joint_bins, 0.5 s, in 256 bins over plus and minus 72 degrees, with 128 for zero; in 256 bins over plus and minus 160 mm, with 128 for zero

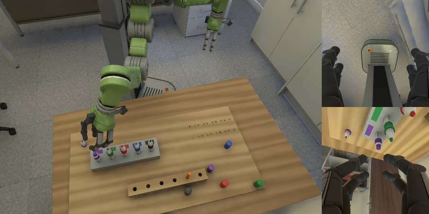R joints 81 9 42 85 98 146 62, 71 -716 186, -30 -41 -86, 82 -58 -1, 30, tips 19 -23 146, 18 23 147, -18 21 146, -18 -21 146. L joints -24 -40 88 67 115 154 -131, 384 59 79, 0 0 -100, 0 -100 0, 126, tips 18 74 147, 18 -74 147, -18 -74 147, -18 74 147. Torso joints 662. Base. Camera 354 -933 831, -13 53 -84, 96 26 2

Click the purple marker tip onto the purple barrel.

150 119 110 146 163 101 130 60 128 128 128 128 128 128 128 128 128 128 128 128 128 128 128 128 128 128 128 255 128 128 128 128 128 128 128 128 128 128 128 128 128 128 128 128
